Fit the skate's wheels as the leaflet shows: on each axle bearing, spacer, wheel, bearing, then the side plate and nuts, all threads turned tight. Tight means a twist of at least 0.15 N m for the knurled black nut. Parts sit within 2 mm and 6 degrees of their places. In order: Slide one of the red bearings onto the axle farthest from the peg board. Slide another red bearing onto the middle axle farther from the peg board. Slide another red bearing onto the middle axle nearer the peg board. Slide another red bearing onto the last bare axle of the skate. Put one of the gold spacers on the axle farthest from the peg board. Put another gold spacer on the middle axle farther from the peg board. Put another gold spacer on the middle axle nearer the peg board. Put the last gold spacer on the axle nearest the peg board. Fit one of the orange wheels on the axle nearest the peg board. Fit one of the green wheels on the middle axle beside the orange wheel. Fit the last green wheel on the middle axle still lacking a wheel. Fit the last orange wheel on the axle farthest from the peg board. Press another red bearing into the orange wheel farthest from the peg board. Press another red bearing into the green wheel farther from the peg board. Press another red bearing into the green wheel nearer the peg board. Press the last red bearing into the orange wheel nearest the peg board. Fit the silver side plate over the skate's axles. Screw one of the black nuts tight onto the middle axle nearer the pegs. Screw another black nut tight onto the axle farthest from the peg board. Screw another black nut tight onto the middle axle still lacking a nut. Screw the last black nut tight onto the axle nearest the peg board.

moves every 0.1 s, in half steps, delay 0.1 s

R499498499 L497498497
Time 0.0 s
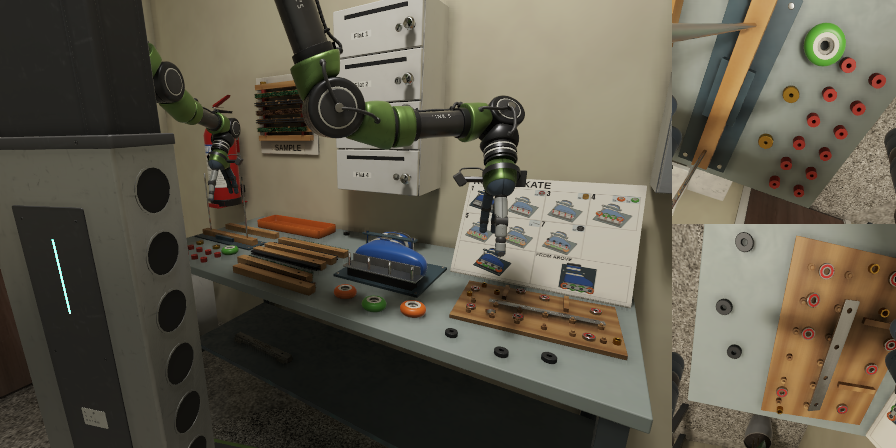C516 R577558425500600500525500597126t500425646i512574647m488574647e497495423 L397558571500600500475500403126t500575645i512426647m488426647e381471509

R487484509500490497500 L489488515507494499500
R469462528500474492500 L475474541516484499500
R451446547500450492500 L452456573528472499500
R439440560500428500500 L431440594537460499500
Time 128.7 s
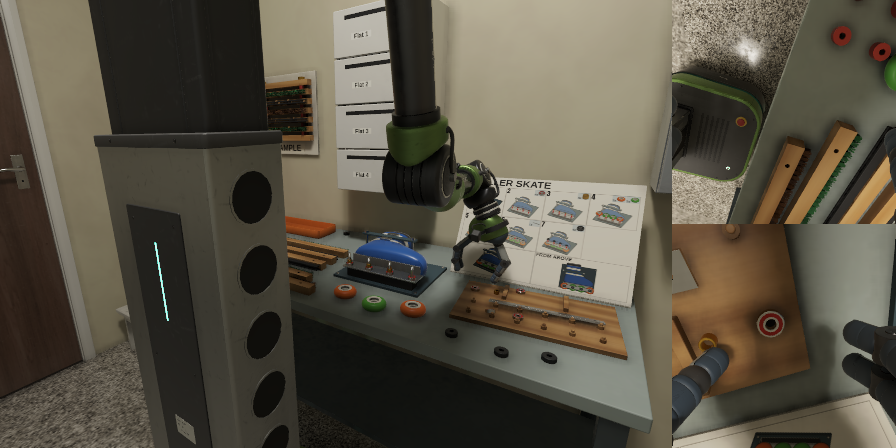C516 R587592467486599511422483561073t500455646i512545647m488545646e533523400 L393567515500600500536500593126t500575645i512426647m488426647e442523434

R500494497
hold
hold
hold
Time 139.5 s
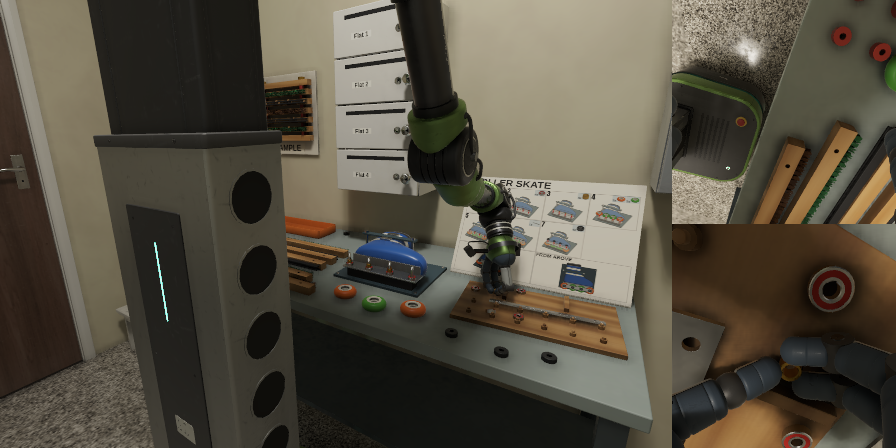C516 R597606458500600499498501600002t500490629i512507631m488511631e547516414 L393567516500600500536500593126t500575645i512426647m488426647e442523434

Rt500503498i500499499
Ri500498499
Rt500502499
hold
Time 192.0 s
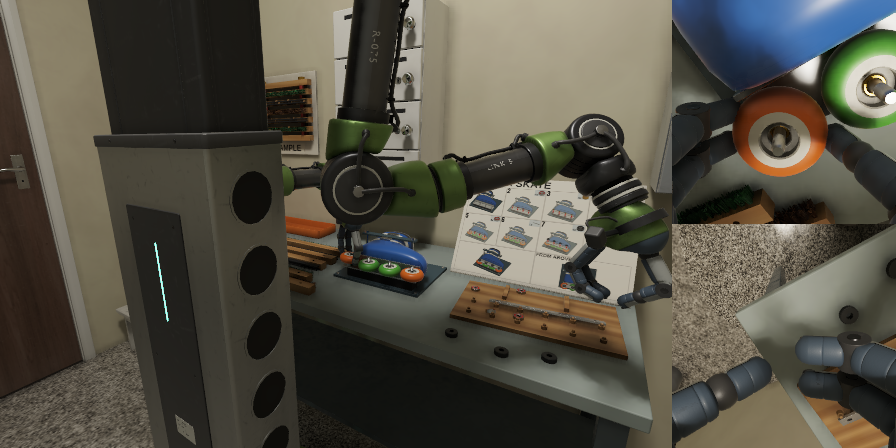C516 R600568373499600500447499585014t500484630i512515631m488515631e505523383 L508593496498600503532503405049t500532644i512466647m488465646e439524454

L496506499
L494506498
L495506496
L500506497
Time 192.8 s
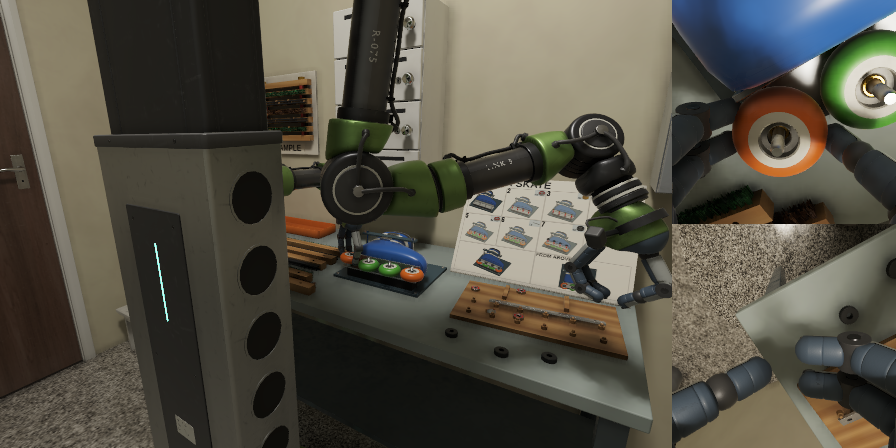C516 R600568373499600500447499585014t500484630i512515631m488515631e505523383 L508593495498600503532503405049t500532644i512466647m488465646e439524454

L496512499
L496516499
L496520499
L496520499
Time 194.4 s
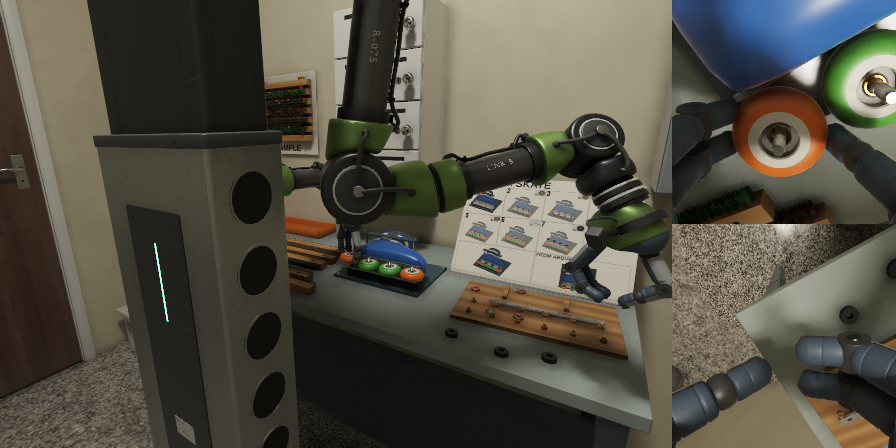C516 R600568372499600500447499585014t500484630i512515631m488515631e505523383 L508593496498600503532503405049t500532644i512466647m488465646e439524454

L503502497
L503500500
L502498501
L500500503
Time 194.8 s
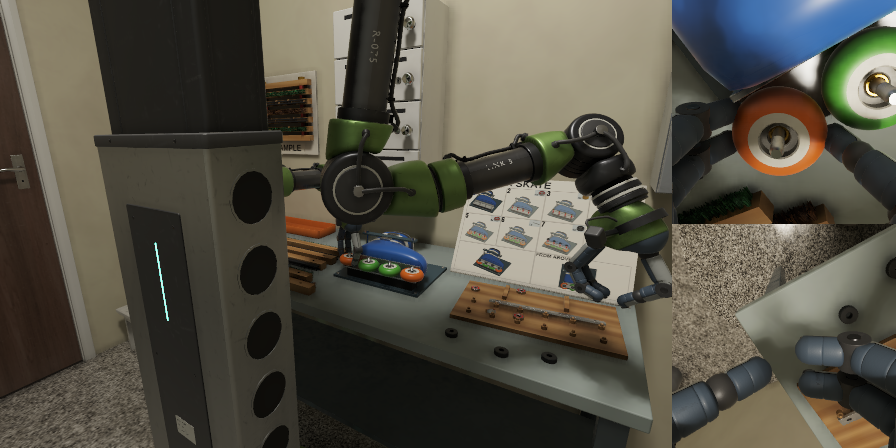C516 R600568373499600500447499585014t500484630i512515631m488515631e505523383 L507594495498600502532503405049t500532644i512466647m488465646e439524454

L499502502
L500508500
L498512499
L498514499
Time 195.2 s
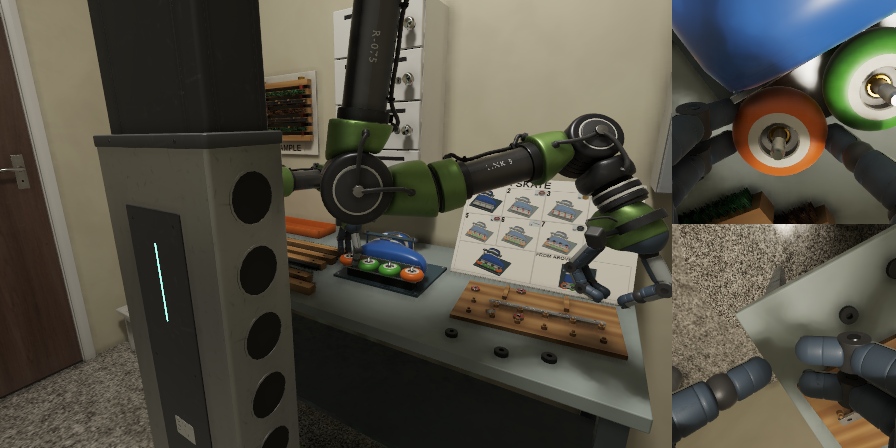C516 R600568373499600500447499585014t500484630i512515631m488515631e505523383 L507594495498600502532503405049t500532644i512466647m488465646e439524454

L498512499
hold
hold
hold
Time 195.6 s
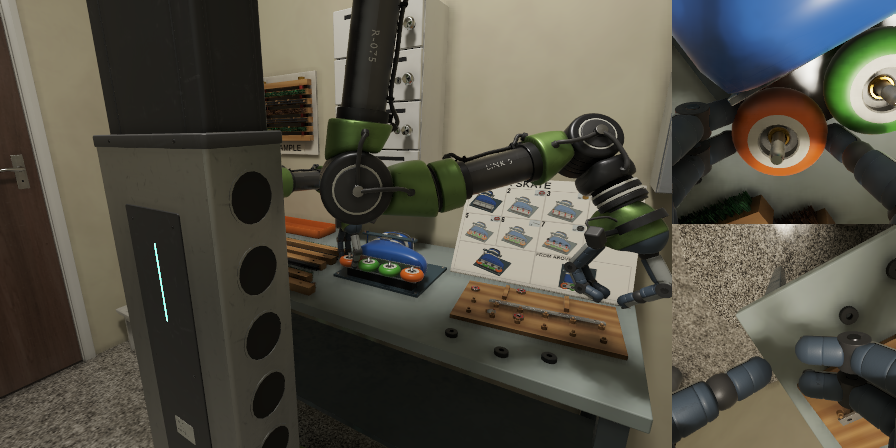C516 R600568372499600500447499585014t500484630i512515631m488515631e505523383 L507595495499600503532503405049t500532644i512466647m488465646e439524454

R499516520500498500500t500496500i500504500m500503500 Lt500484496i500514497m500514497
R497534544500494500500 L500504500t500499500i500500501m500501500
R495552580500484500500i500503500 L500478500t500501500i500499500m500499500
R494556605500472500500 L499444504500500500500t500503500i500498500m500498500
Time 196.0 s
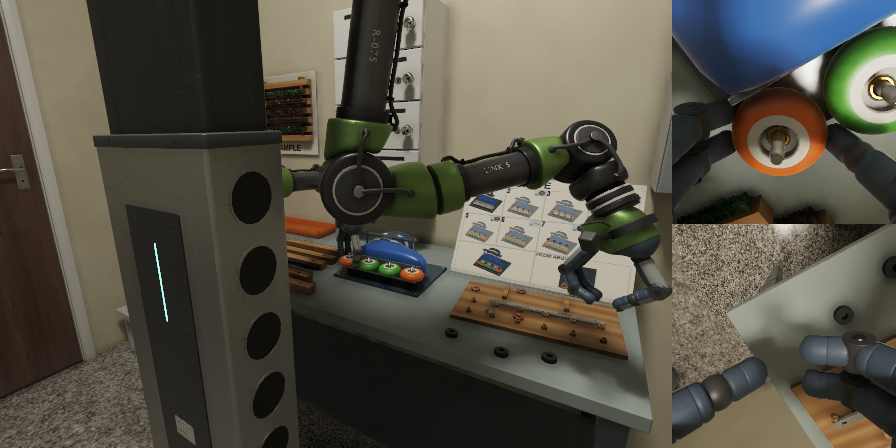C516 R599573379499600500444499583020t500481630i512518631m488518631e505523382 L507594495499600503532503405053t500534644i512464647m488463646e439524454

R495554624500466500500 L498406527502492494500t500503500i500497500m500497500
R492548633501462498500 L489386553506478490500t500505500i500496500m500496500
R491544637501462498500 L456390573506452490500t500506501
R490544638503460500500 L417406579502430494500m500499500
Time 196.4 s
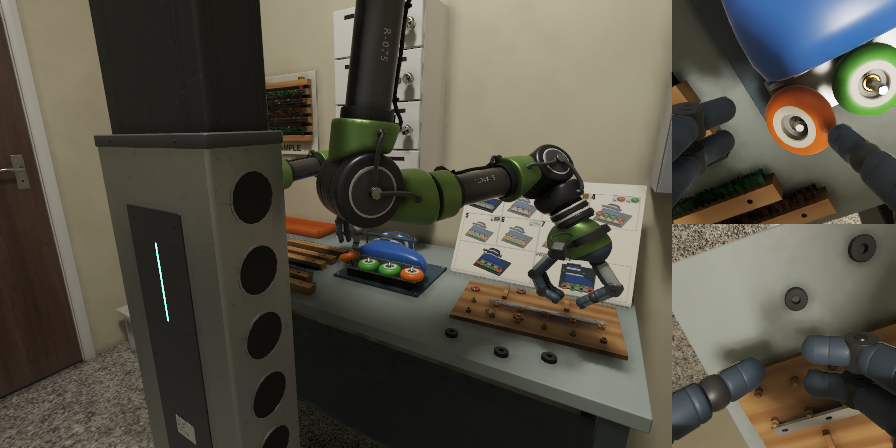C516 R599582400499600499428500570021t500480630i512518631m488518631e508523377 L506578503503600505542504410061t500539644i512460647m488460646e437524453

R491550637503462500500 L381430572496412499500
R493554628503464500500 L363446562492404504500t500501501
R494558603503472500500 L352462550490402505500
R496556573503482500500 L346470542493400505500
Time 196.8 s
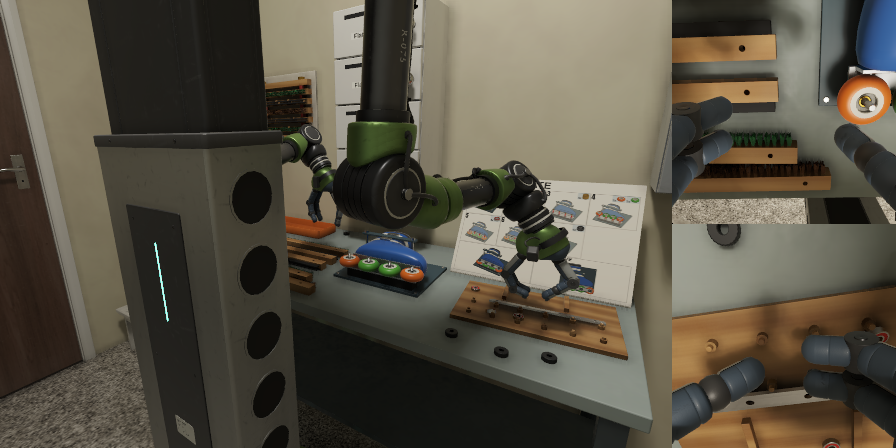C516 R597591422499600499415500553021t500480630i512518631m488518631e516524379 L485567514500600502582501443065t500542646i512460647m488459646e432525447

R498540540503490500500 L341478533495400503500
R499520517 L338482527499398502500
L337488522499400502500
L335492518502400501500
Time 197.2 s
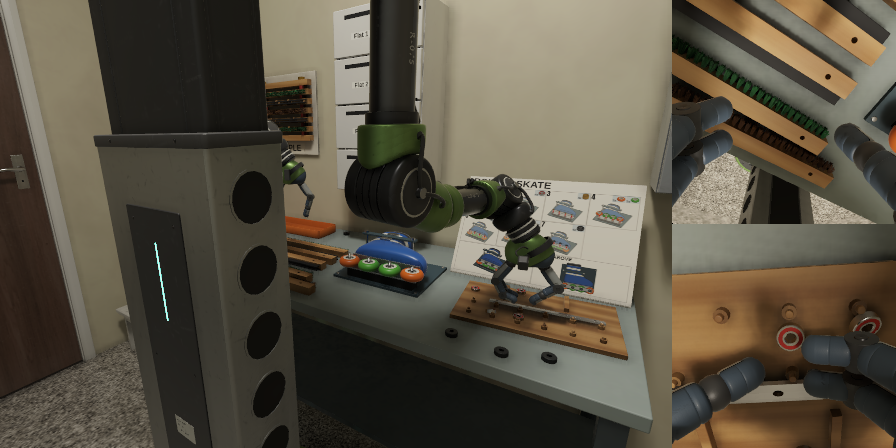C516 R597596428500600500413500549021t500480630i512518631m488518631e518525380 L462564520500600499600500491065t500542646i512460647m488459646e430524439

L336496513502400501500
L336500508502398501500
L335504499500398503500
L335508494500400503500
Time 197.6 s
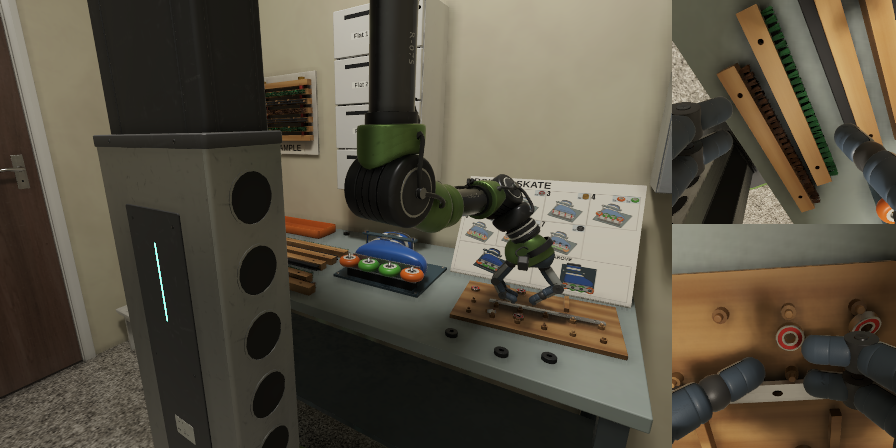C516 R597596428500600500413499549021t500480630i512518631m488518631e518525380 L434563522501600499587500548065t500542646i512460647m488459646e434523431

L335512484500404503500
L339516476502412501500
L354520465500432503500
L376520460500456503500
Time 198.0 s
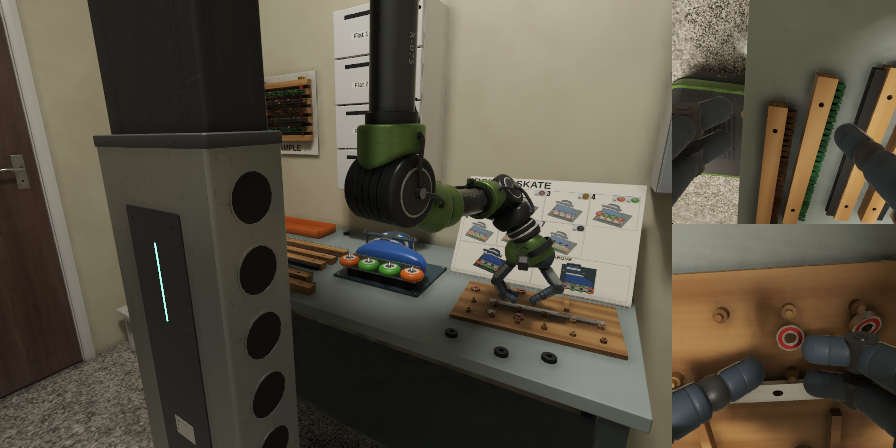C516 R597596428500600500413499549021t500480630i512518631m488518631e518525380 L404565519501600500545500589065t500542646i512460647m488459646e441523432

L419516468500478503500
hold
L488504492
hold
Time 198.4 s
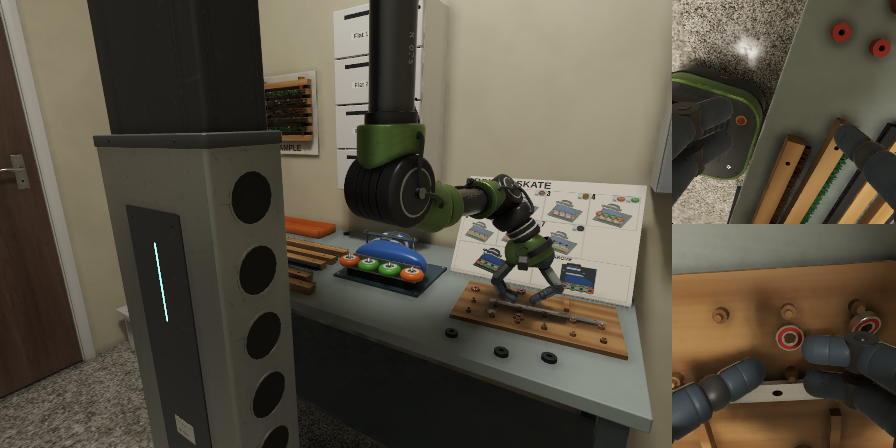C516 R597596428500600500413500549021t500480630i512518631m488518631e518525380 L394567515501600500536500593065t500542646i512460647m488459646e442523434

hold
R497514500
R496530502
R496542502
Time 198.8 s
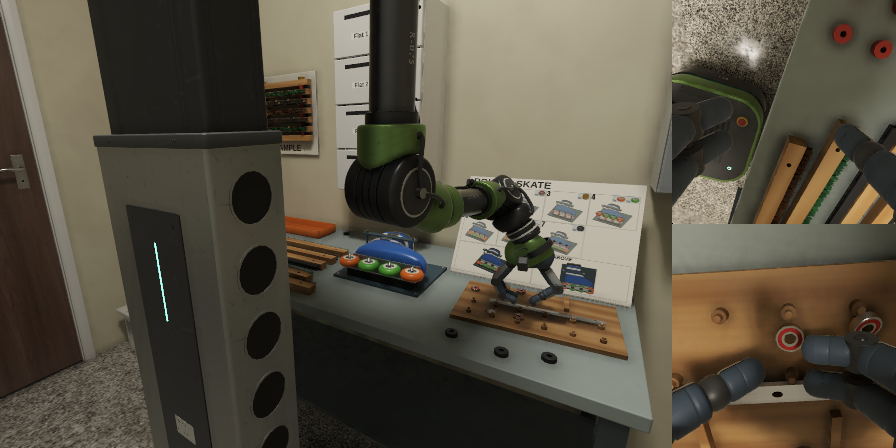C516 R597598428499600500413499549021t500480630i512518631m488518631e518525381 L394568515500600500537500593065t500542646i512460647m488459646e443523434

R499542502
R499536502
R500526500
R498520499
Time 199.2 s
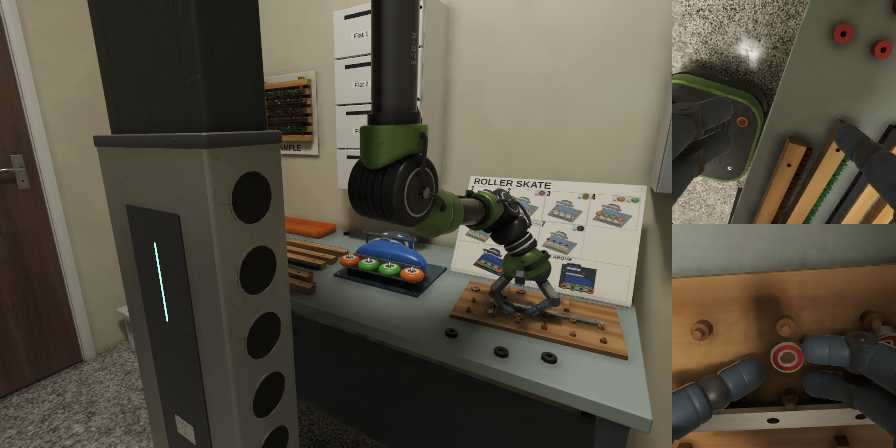C516 R597604428499600500413499549021t500480630i512518631m488518631e519525381 L394568515500600500537500593065t500542646i512460647m488459646e443523434

R498514499
R498510499
hold
hold
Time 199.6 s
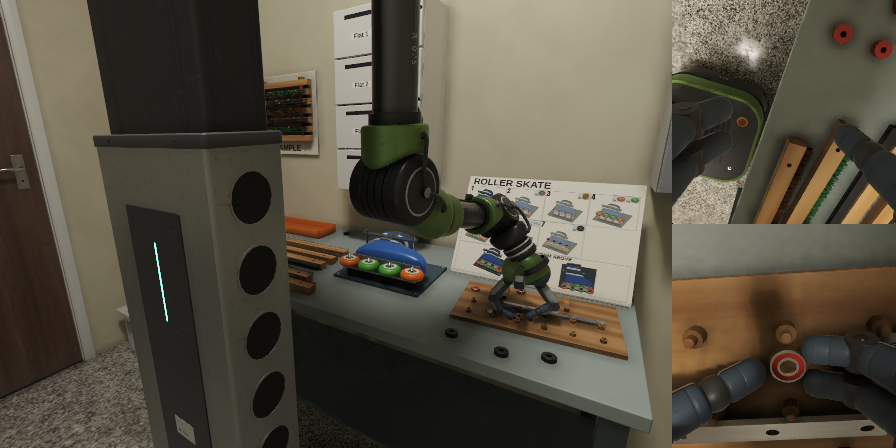C516 R597606428500600500413500549021t500481629i512518631m488518631e520525382 L394568515500600500537500593065t500542646i512460647m488459646e443523434

hold
Rt500504501i500495500m500494500
hold
Ri500495500
Rt500505500i500495499m500494499
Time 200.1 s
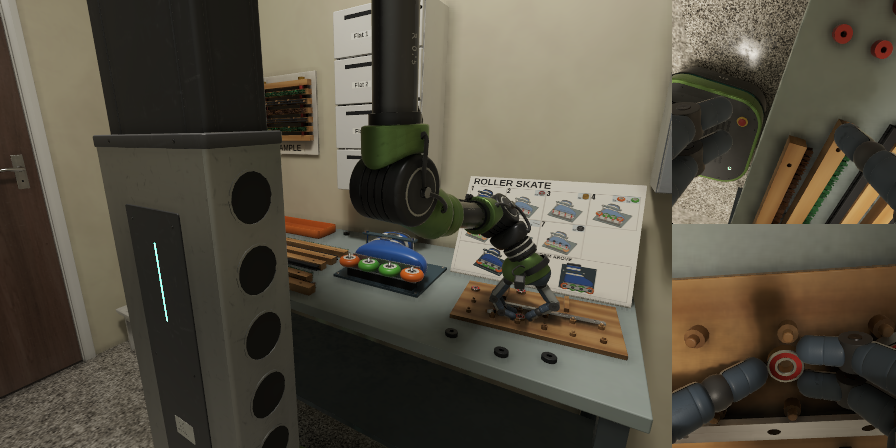C516 R597606428500600500413500549015t500482629i512515631m488514631e520525382 L394568515500600500537500593065t500542646i512460647m488459646e443523434

Rt500501500i500494499m500494499
R496506499499500502500t500502499i500499499m500498499
Rt500505497i500497498m500497497
Rt500508496i500496497m500496497
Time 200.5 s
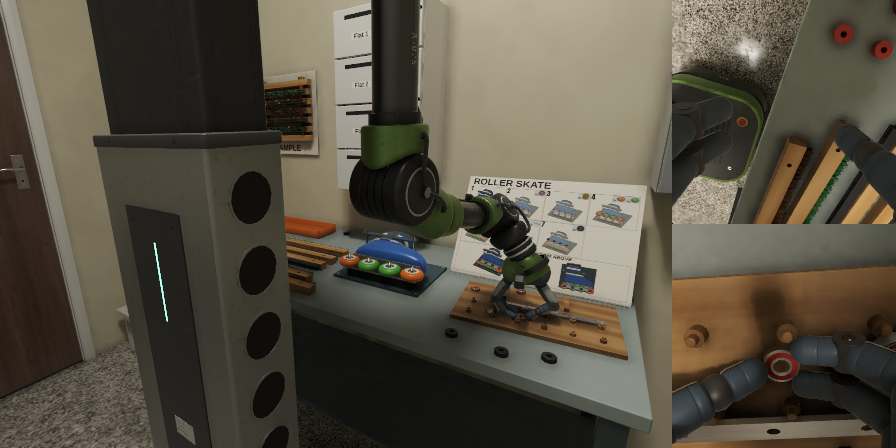C516 R597606428500600500413500549013t500482629i512512631m488511631e520525382 L394568515500600500537500593065t500542646i512460647m488459646e443523434

R497494500t500509496m500495497
R497476500t500508497
R488446505i500495497
R472414518500498500500i500494497m500494497
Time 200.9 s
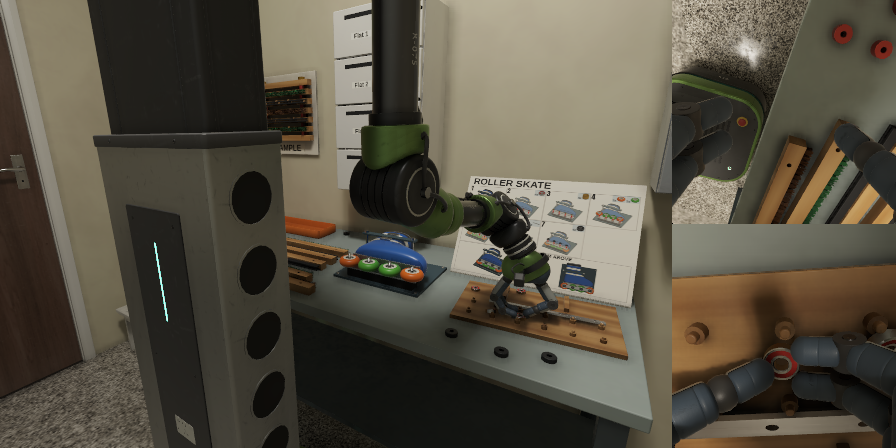C516 R596603429500600499413500549009t500486628i512512630m488511630e519525381 L394568515500600500537500593065t500542646i512460647m488459646e443523434

R444396541500492500500
R414402564500488500500
R390420583502484501500
R377438592502482501500
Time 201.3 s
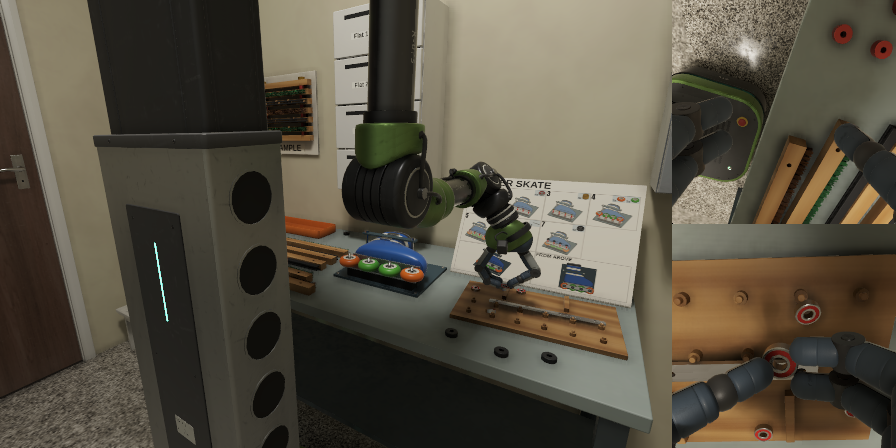C516 R587588436500600499411501545009t500485629i512512630m488511630e517524378 L394568515500600500537500593065t500542646i512460647m488459646e443523434

R370454597502480501500
R366464599500480503500
R365472600500480503500
R364478602500480503500
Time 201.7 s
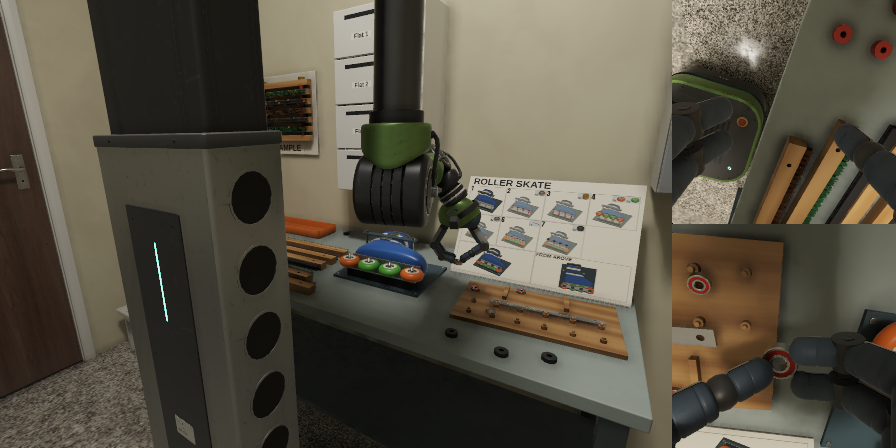C516 R562580454500600500406501534009t500485629i512512630m488511630e520525378 L394568515500600500537500593065t500542646i512460647m488459646e443523434

R364484602500480503500
R364490602500480503500
R364494602502480501500
R364500602502480501500
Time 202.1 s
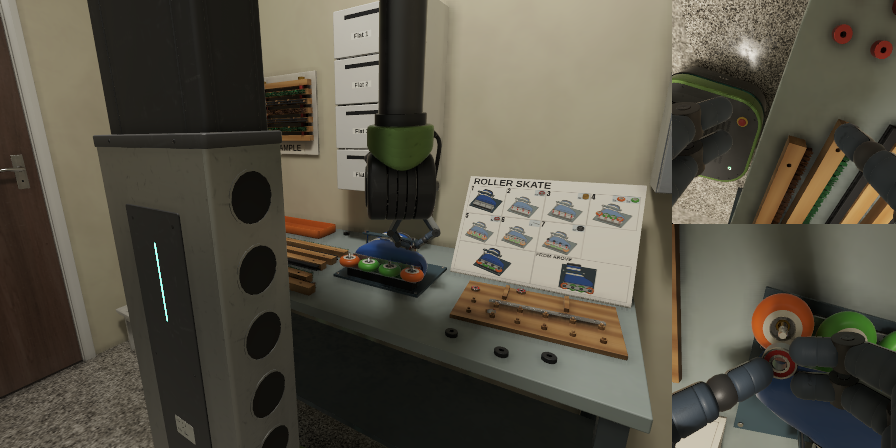C516 R542578470500600499403500524009t500485629i512512630m488511630e522525386 L394568515500600500537500593065t500542646i512460647m488459646e443523434

R364504602502482501500
R364510602500482503500
R373514594500486503500
R391520578500490503500
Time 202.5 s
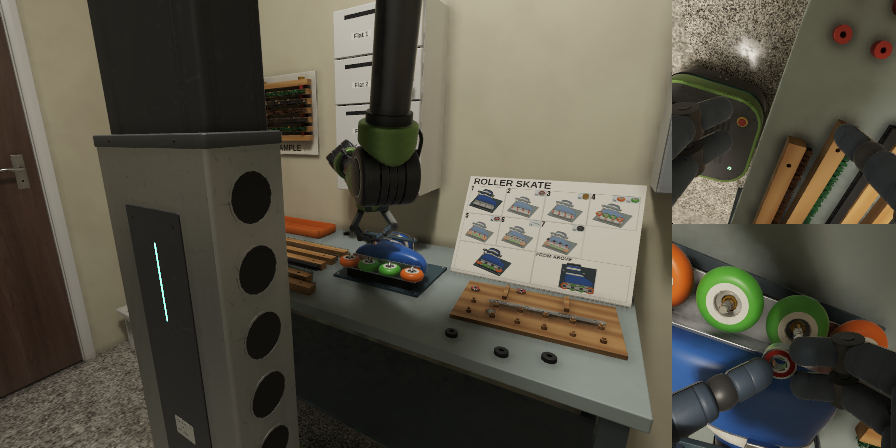C516 R517579489500600499401500512009t500485629i512512630m488511630e517522407 L394568515500600500537500593065t500542646i512460647m488459646e443523434

R423518553
R458512528502498501500
hold
hold
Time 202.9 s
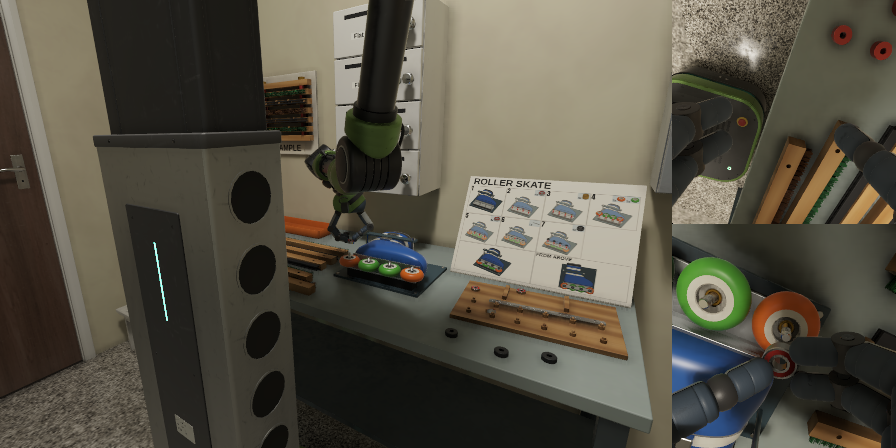C516 R507582497500600499401500510009t500485629i512512630m488511630e513519415 L394568515500600500537500593065t500542646i512460647m488459646e443523434

hold
hold
hold
hold
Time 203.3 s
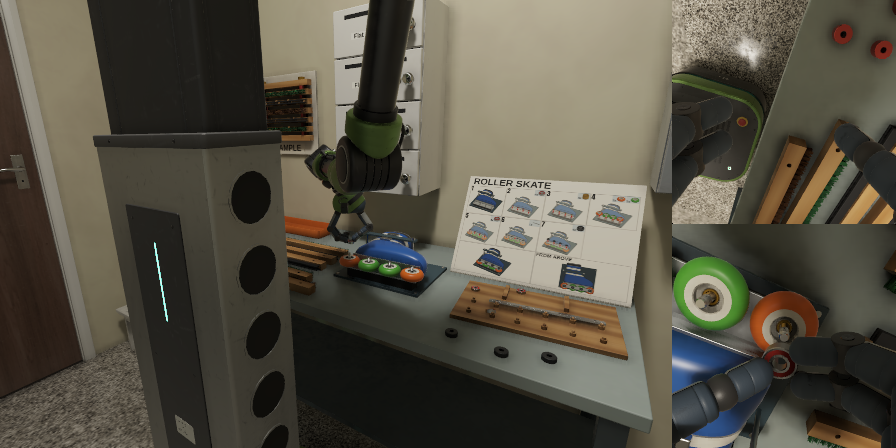C516 R507582497500600500401500510009t500485629i512512630m488511630e513519416 L394568515500600500537500593065t500542646i512460647m488459646e443523434

R503498497
R503498497
hold
hold
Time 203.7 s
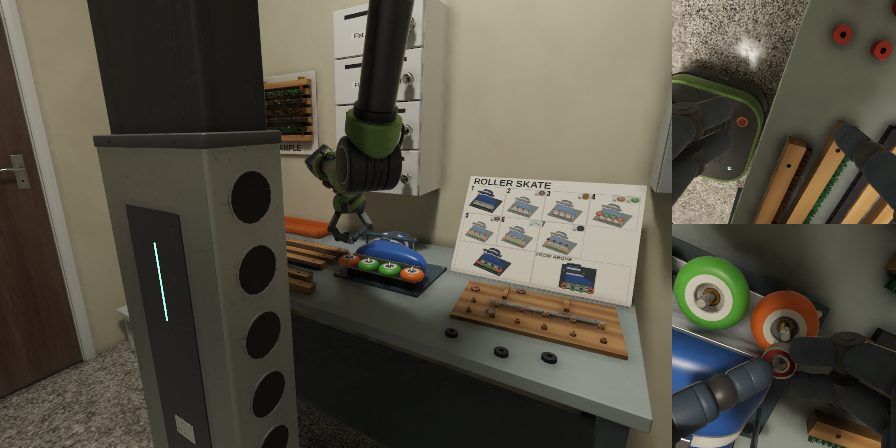C516 R507582496500600500401500510009t500485629i512512630m488511630e513519415 L394568515500600500537500593065t500542646i512460647m488459646e443523434

hold
R498508499498500490500
R496516499497500482500
R494524498497500476500
R493526499497500476500
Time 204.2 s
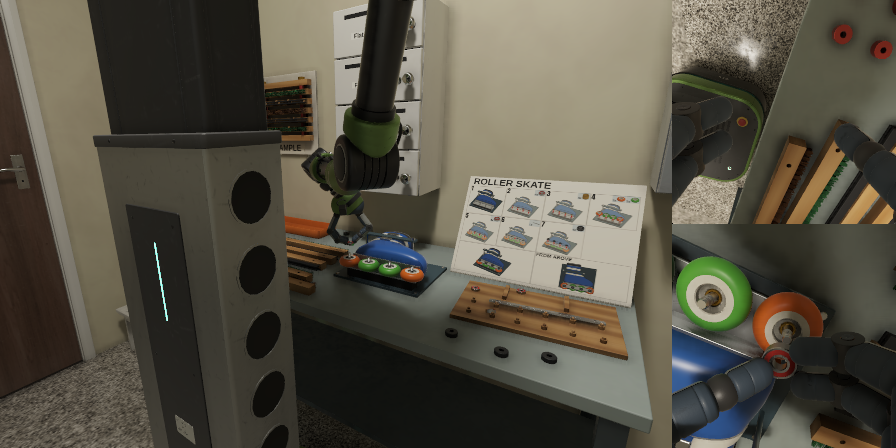C516 R507583497506600498401506510009t500485629i512512630m488511630e512518417 L394568515500600500537500593065t500542646i512460647m488459646e443523434

R495526496497500482500
R497524497
R500520497
R501516498
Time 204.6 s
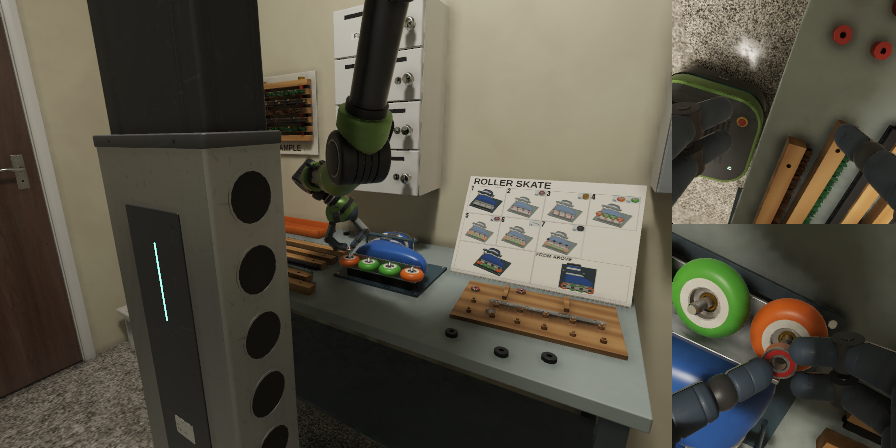C516 R506588496516599497402516510009t500485629i512512630m488511630e509516421 L394568515500600500537500593065t500542646i512460647m488459646e443523434

hold
hold
hold
R500500497t500505498i500497499m500497499
R500498497t500502499i500499499m500499499
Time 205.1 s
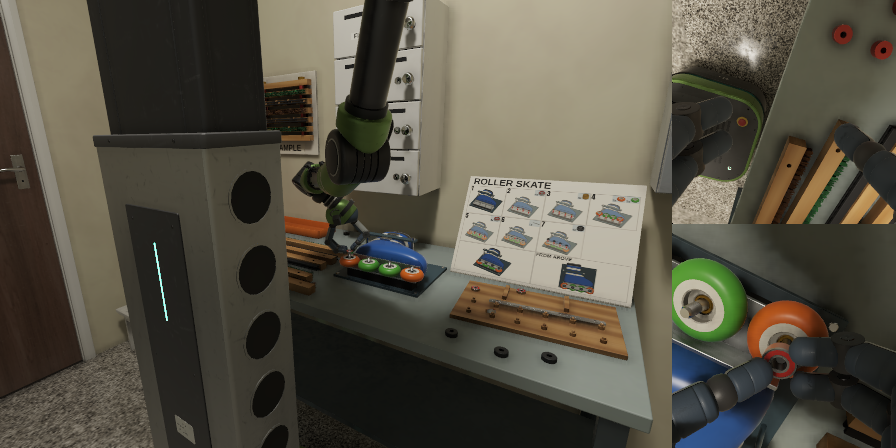C516 R506589497516599497402516510009t500485629i512512630m488510630e509516421 L394568515500600500537500593065t500542646i512460647m488459646e443523434

R500496497t500499500i500501500m500501500
R503490497500500506500t500498500i500502500m500502500
R510476495505500528500t500497500i500503500m500503500
R518462494508500549500i500504500m500505500
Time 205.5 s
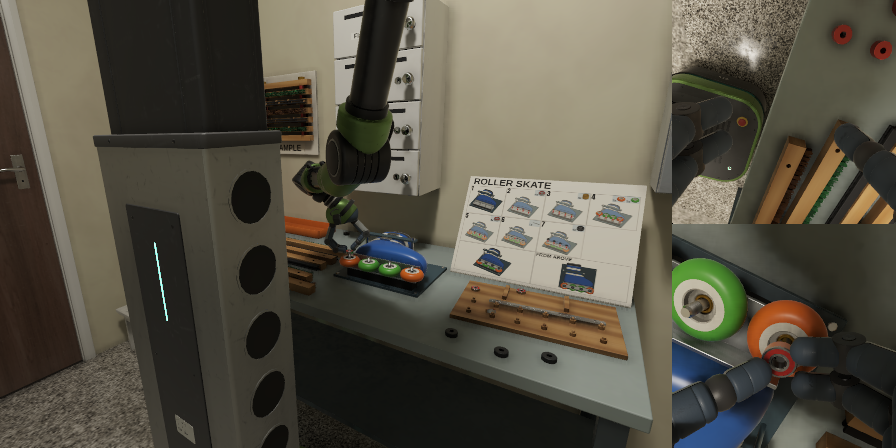C516 R506588497511599497401512510012t500483629i512513630m488512630e510517420 L394568515500600500537500593065t500542646i512460647m488459646e443523434

R516466493508500546500t500499500m500505500
R510478495505498528500i500503501
R503492497t500500501
hold
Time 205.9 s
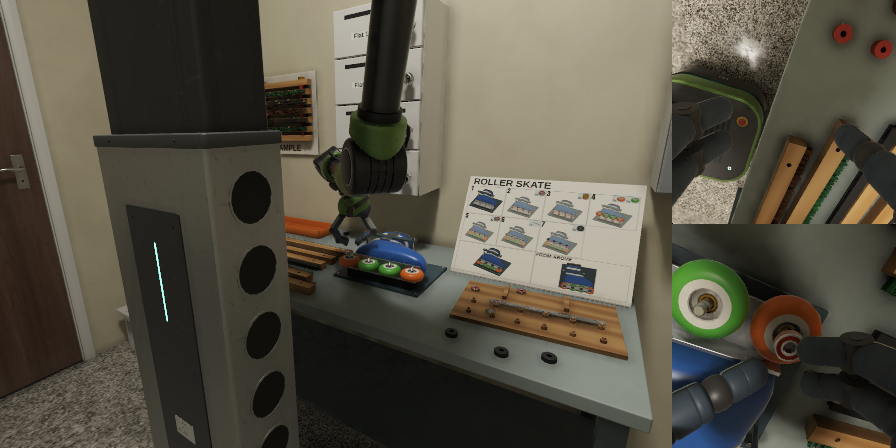C516 R508584496491600501401491510017t500482629i512516630m488517630e515520413 L394568515500600500537500593065t500542646i512460647m488459646e443523434

hold
Rt500497507i500490503m500490503
Rt500511506
Rt500511506i500490503m500490503
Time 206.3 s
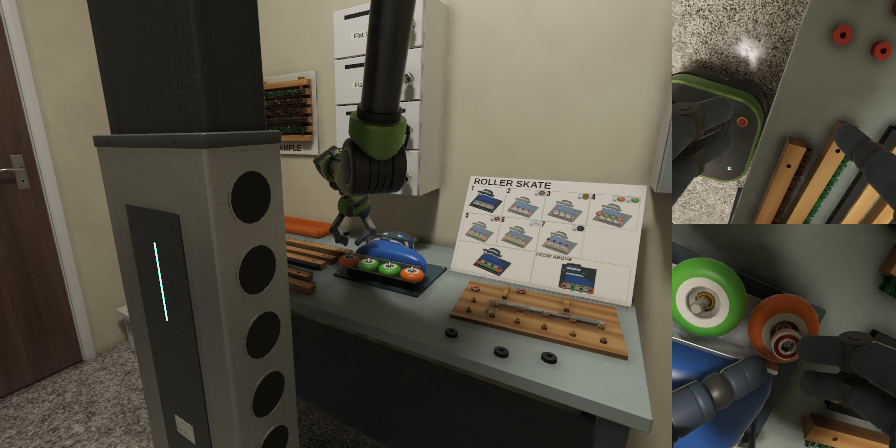C516 R508584496491600501401491509016t500481633i512513633m488513632e515520413 L394568515500600500537500593065t500542646i512460647m488459646e443523434

Rt500511505i500489502m500489502
Rt500508506i500489502m500489502
Rt500502506i500492502m500492502
Rt500499506i500498504m500497504
